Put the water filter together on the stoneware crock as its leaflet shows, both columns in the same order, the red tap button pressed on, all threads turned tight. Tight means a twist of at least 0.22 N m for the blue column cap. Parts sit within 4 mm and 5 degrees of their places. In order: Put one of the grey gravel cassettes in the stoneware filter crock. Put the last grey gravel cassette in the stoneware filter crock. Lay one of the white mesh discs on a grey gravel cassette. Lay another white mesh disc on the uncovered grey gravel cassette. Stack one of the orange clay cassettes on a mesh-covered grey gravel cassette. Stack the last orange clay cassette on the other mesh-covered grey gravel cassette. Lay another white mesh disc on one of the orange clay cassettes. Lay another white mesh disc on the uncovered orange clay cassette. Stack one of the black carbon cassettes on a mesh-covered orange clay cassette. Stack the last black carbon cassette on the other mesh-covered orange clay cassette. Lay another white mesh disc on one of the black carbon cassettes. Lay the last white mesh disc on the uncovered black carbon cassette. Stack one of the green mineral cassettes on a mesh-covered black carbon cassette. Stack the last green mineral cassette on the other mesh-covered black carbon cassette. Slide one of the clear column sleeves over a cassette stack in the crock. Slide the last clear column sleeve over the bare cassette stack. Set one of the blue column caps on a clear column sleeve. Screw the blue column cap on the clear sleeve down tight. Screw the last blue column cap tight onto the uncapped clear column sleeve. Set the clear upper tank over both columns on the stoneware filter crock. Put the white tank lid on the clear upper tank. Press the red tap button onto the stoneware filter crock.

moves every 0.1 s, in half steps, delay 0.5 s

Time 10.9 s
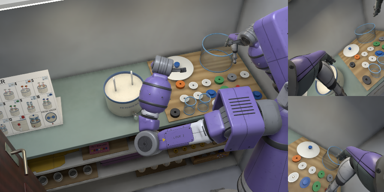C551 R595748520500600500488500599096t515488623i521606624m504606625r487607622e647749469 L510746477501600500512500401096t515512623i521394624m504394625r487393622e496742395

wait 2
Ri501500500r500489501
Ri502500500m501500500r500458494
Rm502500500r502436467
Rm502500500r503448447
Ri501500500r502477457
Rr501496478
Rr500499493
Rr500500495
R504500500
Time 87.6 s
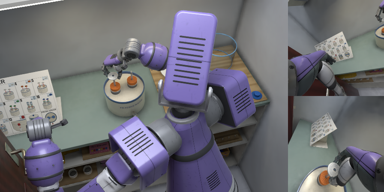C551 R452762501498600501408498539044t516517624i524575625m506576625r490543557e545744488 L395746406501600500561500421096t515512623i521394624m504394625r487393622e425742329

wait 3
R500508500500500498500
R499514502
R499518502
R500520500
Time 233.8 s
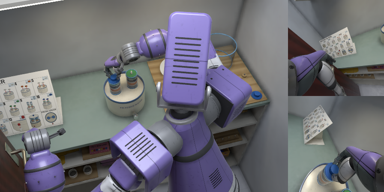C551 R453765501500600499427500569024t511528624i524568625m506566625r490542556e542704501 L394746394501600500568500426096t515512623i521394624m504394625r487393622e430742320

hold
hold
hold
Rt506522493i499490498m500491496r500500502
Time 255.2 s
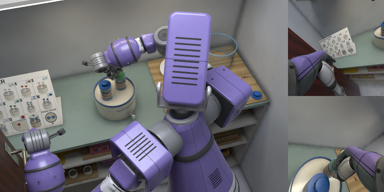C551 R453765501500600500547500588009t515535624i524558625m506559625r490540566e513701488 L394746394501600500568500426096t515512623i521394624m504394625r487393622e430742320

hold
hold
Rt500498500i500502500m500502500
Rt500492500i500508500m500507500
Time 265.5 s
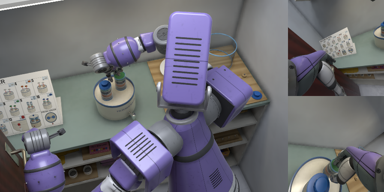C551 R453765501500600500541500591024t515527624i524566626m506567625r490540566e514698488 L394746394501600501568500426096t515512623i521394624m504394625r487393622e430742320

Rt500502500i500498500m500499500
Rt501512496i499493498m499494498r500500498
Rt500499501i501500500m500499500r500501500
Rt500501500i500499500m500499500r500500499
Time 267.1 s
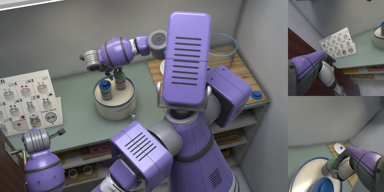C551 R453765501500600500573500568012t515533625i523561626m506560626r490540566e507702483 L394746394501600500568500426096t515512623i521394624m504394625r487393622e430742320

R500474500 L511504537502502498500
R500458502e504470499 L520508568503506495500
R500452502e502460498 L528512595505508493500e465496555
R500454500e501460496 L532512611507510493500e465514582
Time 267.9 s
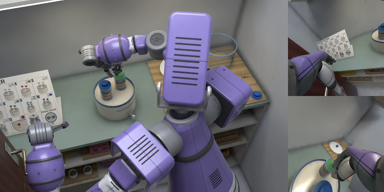C551 R453757501500600500577500563012t515533625i523561626m506560626r490540566e506697482 L398747408504600502565499424096t515512623i521394624m504394625r487393622e424740327

R500500500500438500500 L530548613508510489500
R500500500500418500500 L530562611510510488500
R500500500498406500500e568474539 L527570603510510486500
R502500500498400500500 L524578600510508484500
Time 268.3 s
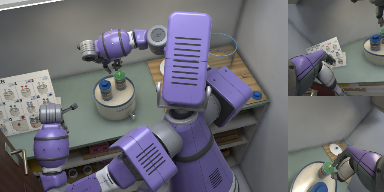C551 R453752501500600501572500570025t515527625i523567626m506567626r490540566e508692482 L405752434510599507559499419096t515512623i521394624m504394625r487393622e421746349

R502500500500400500500e582486537 L522578598512508486500
R500500500500398500500 L524584598512510486500
R500500500498398500500 L523588592510508486500
R500502500498398500500e587512528 L523590574508506489500
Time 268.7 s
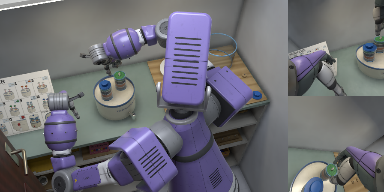C551 R452753501500600500521500598040t515519625i523575626m506575626r490540566e520688489 L412764457521597511552498415096t515512623i521394624m504394625r487393622e425753366

R500500502498400502500 L520584556507504493500
R500498500498412502500 L517582536
R500500502498428502500 L515578522502500498500
R498500502498448500500e521512505 L512566512
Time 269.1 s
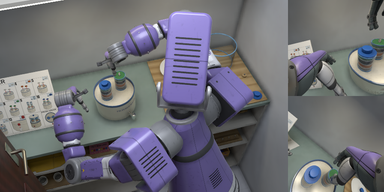C551 R453753501501600501449500586040t515519625i523575626m506575626r490540566e537687497 L417782478532593516546499411096t515512623i521394624m504394625r487393622e432758380

R499500504498470500500 L509548507502500500500
R498500502498486500500 L504524501
hold
hold
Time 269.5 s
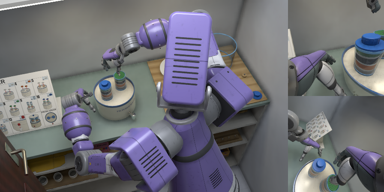C551 R453753501500600501407500536040t515519625i523575626m506575626r490540566e549691500 L421799487536592517544499410096t515512623i521394624m504394625r487393622e438761386

hold
L511500505
L521500509
L528500512
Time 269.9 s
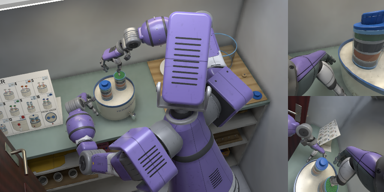C551 R452753501500600500402500522040t515519625i523575626m506575626r490540566e550692501 L422805488537591518544500410096t515512623i521394624m504394625r487393622e441763387

L526500512
L524500511
L524500511
L526500510
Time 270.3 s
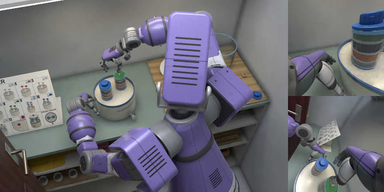C551 R452753501500600500402500522040t515519625i523575626m506575626r490540566e550692501 L425805489537591518545500410096t515512623i521394624m504394625r487393622e441764387

R502500500 L530500514
L536502515t504500501i503501501
L543502518t507500501
L549502521t509499501i506501501
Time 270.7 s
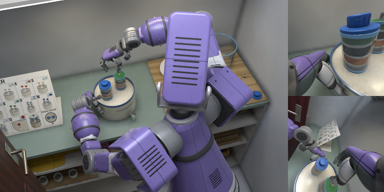C551 R452753501500600500402500522040t515519625i523575626m506575626r490540566e550692501 L429805491536591518545500411096t513512623i519394624m504394625r487393622e443764388

L554502523t511499501i508502501
L558504522t514499502
L549502519t515499502i509503502
L525498509t516499502i509504502
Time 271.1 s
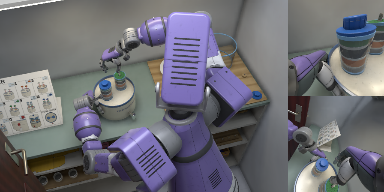C551 R452753501500600500402500522040t515519625i523575626m506575626r490540566e550692501 L431805492536591519546500411096t508513622i515393623m503394625r487393622e445765389

L506492499t517498502i510505503
L486482490501502504500t516497501i509507503
L471464478499500506500i509507503
L468442462495496509500i506506502
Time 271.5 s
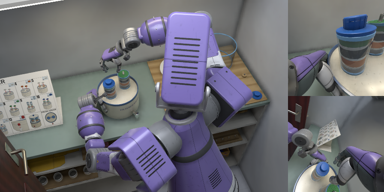C551 R452753501500600500402500522040t515519625i523575626m506575626r490540566e550692501 L435805494537591518546500411096t508513622i516392623m503393625r487393622e446766391

L468426448494494513500t499499501i502502501
L473418441492494513500t492501500i495497499
L475416435490492514500t490502500i494496499
L475422427490492516500t492502499i495496498
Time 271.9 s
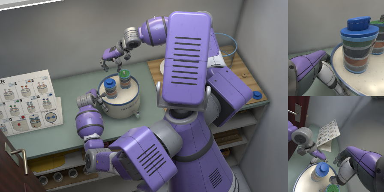C551 R453752501500600500402500522040t515519625i523575626m506575626r490540566e551692501 L433801492535592518545500411096t524512623i525396625m504394625r487393622e444765389

L474428417490492516500i497498499
L470436405490494514500
L471444397492494511500
L470448389491494509500e464472420
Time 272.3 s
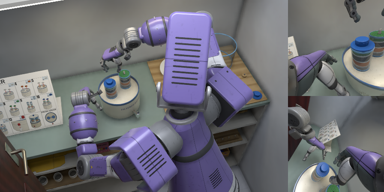C551 R453753501500600500402500522040t515519625i523575626m506575626r490540566e551692501 L426785479525596514550500413096t519511623i524396625m504394625r487393622e437763380

L470454391489496510500
L468454389489496510500
L471454393491494509500
L473456397491494509500
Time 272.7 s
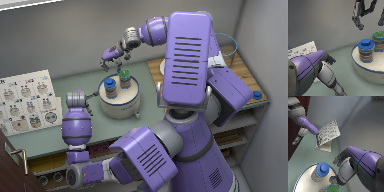C551 R453753501500600500402500522040t515519625i523575626m506575626r490540566e550692501 L420771459514599510555501416096t515513623i521394624m504394625r487393622e430759367

L477460406491496509500
L482472430493498507500
L488482457495498505500
L493490481
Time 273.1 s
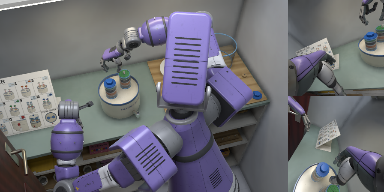C551 R453753501500600500402500522040t515519625i523575626m506575626r490540566e550692501 L413760435506600505558501419096t515513623i521394624m504394625r487393622e425752349

hold
hold
hold
R495508493500502500500
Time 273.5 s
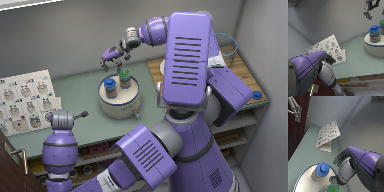C551 R453752501500600500402500522040t515519625i523575626m506575626r490540566e550692501 L409754421500600501560501420096t515513623i521394624m504394625r487393622e424747338

R488518484500506500500
R480528475502508500500
R478532471502510500500t501502500i500498500m500499500e467502495
R482532476500510500500m500498500e473502496
R490524487500508500500t500501500
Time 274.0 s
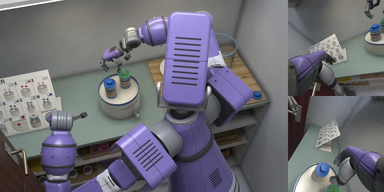C551 R453753501500600500402500522040t515519625i523575626m506575626r490540566e550692501 L409754419500600500560500420096t515513623i521394624m504394625r487393622e423745336

R497522494500508500500
R500518500500508500500
R500520500500506500500
R500516500500506500500
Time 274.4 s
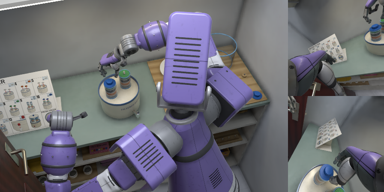C551 R448759496500600500404500528039t515520625i523574626m506574626r490540566e544693500 L409753419500600500560500420096t515513623i521394624m504394625r487393622e423745336

hold
hold
R500500500
hold
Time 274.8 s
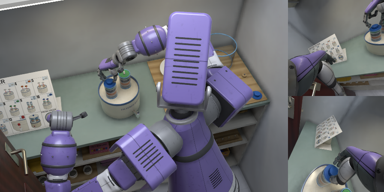C551 R448763495500600500406500534037t515521625i523573626m506573626r490540566e542695500 L409754419500600500560500420096t515513623i521394624m504394625r487393622e423745336

Rt500503500i500496500m500497500
Rt500509500i500490500m500491500
Rt500512500i500488500m500488500
Rt501510498i500495499m500495499r500500499
Rt502523492i498490496m500490495r500500497
Rt504536484i497484493m500484491
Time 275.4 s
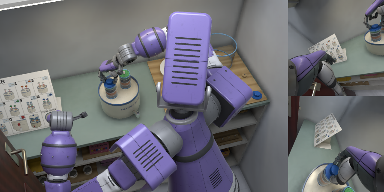C551 R448765495500600500407500536036t515521625i523572626m506572626r490540566e542696500 L409754419500600500560500420096t515513623i521394624m504394625r487393622e423745336

R500500500500502502500i497482493r500500497
R498498500500514502500t504537484i497479493m499480491r500500497
R498496502500528500500
R498496502502540500500r500500497
